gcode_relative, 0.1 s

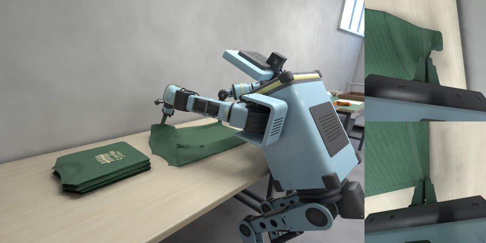R 635 -211 36, 4 0 -100, 100 0 4, 4. L 709 273 82, 20 25 -95, 89 -45 7, 4. Base. Camera -356 982 484, 74 -61 -29, -63 -78 2

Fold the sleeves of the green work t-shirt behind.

T1 G91 G1 X-3.4 Y-0.2 Z3.0 A0.1 B-1.3 C-0.1 S2.2
T2 G91 G1 X-8.2 Y0.2 Z8.1 A-1.0 B-0.5 C1.5 S3.1
